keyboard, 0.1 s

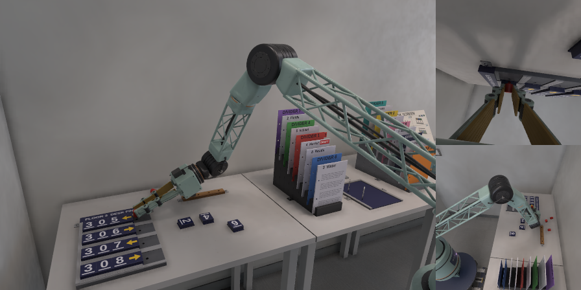R -295 584 983, -84 43 -35, 38 0 -92, 22. Base. Camera 639, 0 31 95, 100 0 0

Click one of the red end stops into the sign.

> f1 x22
